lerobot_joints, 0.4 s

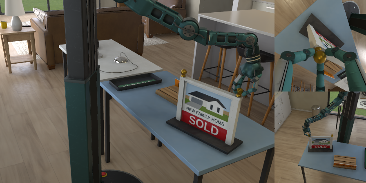R joints 0 58 33 -11 -70 -152, 652 -1 317, -26 12 -96, -86 42 29, 29, tips 0 -23 152, 19 11 152, -20 11 153. Torso joints 827. Base. Camera 399 -1375 890, -15 90 -41, 98 18 3
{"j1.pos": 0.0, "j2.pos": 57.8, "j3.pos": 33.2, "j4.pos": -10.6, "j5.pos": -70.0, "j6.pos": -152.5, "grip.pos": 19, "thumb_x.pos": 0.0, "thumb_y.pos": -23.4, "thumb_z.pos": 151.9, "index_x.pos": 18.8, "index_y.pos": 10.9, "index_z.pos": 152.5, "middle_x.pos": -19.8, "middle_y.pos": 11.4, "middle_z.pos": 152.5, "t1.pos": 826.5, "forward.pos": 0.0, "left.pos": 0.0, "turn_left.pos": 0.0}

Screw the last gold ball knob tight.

{"j1.pos": 0.2, "j2.pos": 58.3, "j3.pos": 32.3, "j4.pos": -22.6, "j5.pos": -85.8, "j6.pos": -101.5, "grip.pos": 6, "thumb_x.pos": 0.0, "thumb_y.pos": 1.0, "thumb_z.pos": 139.2, "index_x.pos": -11.3, "index_y.pos": -6.6, "index_z.pos": 131.3, "middle_x.pos": 10.8, "middle_y.pos": -6.5, "middle_z.pos": 131.3, "t1.pos": 826.6, "forward.pos": 0.3, "left.pos": 0.0, "turn_left.pos": 0.0}
